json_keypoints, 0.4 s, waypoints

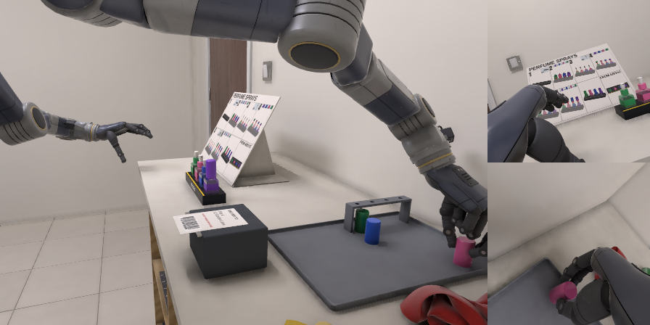R 370 -720 881, 0 0 -100, -46 -89 0, 19, tips 15 30 124, 25 64 125, 6 64 125, -10 43 56, -22 42 51. L 604 198 929, 16 -73 -66, -57 48 -66, 96, tips 15 12 123, 21 -106 124, 4 -106 125, -13 -107 122, -28 -104 102. Base. Camera -263 -584 1149, 89 39 -24, 41 -91 1
{"right": {"points": [369.9, -720.0, 1000.9, 378.5, -702.8, 880.9, 360.6, -737.2, 881.0], "thumb": [15.3, 30.1, 124.0], "index": [24.5, 63.8, 125.1], "middle": [6.3, 64.0, 124.8], "ring": [-10.4, 42.5, 56.1], "little": [-21.8, 41.6, 51.2]}, "left": {"points": [585.5, 285.5, 1008.8, 571.0, 225.6, 890.6, 637.4, 169.8, 967.6], "thumb": [15.1, 12.0, 123.1], "index": [21.1, -105.7, 124.2], "middle": [4.0, -106.2, 125.3], "ring": [-12.5, -106.9, 121.6], "little": [-28.1, -104.4, 102.2]}, "base": [0.0, 0.0, 0.000]}

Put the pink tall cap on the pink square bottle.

{"right": {"points": [374.6, -704.9, 1028.8, 379.5, -693.9, 908.8, 368.7, -715.5, 908.8], "thumb": [16.3, 44.9, 119.9], "index": [23.1, 56.6, 123.0], "middle": [6.1, 57.1, 122.0], "ring": [-10.2, 42.2, 56.3], "little": [-21.2, 41.1, 51.5]}, "left": {"points": [585.5, 285.4, 1008.8, 571.0, 225.5, 890.6, 637.5, 169.8, 967.6]}, "base": [0.0, 0.1, 0.000]}
